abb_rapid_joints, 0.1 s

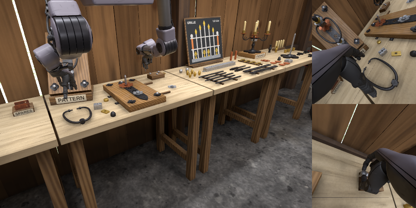R joints 0 10 83 -6 -45 25, 493 -378 913, 6 -2 -100, 94 -33 6, 5, tips 14 32 108, 22 58 110, 5 45 63, -12 43 56, -28 40 51. L joints -55 1 137 22 -51 -37, 160 220 974, 0 0 -100, -88 48 0, 96, tips 15 12 123, 26 -105 124, 5 -106 125, -16 -106 122, -40 -102 103. Torso joints 663. Base. Camera -821 331 1323, 77 -47 -43, -53 -85 -3
T_ROB_R: MoveAbsJ [0.5,10.1,83.0,-5.9,-45.5,25.4], vmax, fine, tool0;
T_ROB_R: g_MoveTo 4.8;
T_ROB_R: Set_thumb [14.0,31.6,107.9];
T_ROB_R: Set_index [21.8,57.8,109.8];
T_ROB_R: Set_middle [5.0,45.0,62.7];
T_ROB_R: Set_ring [-11.8,42.8,55.5];
T_ROB_R: Set_little [-27.7,39.7,51.0];
T_ROB_L: MoveAbsJ [-54.9,0.7,137.1,21.9,-50.7,-37.1], vmax, fine, tool0;
T_ROB_L: g_MoveTo 96.0;
T_ROB_L: Set_thumb [15.0,12.0,123.1];
T_ROB_L: Set_index [25.9,-105.4,124.4];
T_ROB_L: Set_middle [5.0,-106.2,125.3];
T_ROB_L: Set_ring [-16.1,-106.3,121.7];
T_ROB_L: Set_little [-39.7,-102.0,103.2];
Set_torso [663.3];
Set_base [0.0,0.0,0.0];

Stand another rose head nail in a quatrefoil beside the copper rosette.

T_ROB_R: MoveAbsJ [-2.7,7.0,89.8,2.4,-46.7,8.4], vmax, fine, tool0;
T_ROB_R: g_MoveTo 0.0;
T_ROB_R: Set_thumb [17.9,45.6,100.9];
T_ROB_R: Set_index [20.8,43.8,100.8];
T_ROB_R: Set_middle [5.0,45.3,62.7];
T_ROB_R: Set_ring [-11.7,43.0,55.2];
T_ROB_R: Set_little [-27.5,40.0,51.0];
T_ROB_L: MoveAbsJ [-54.9,0.8,137.1,21.9,-50.6,-37.1], vmax, fine, tool0;
Set_base [0.0,0.1,0.0];
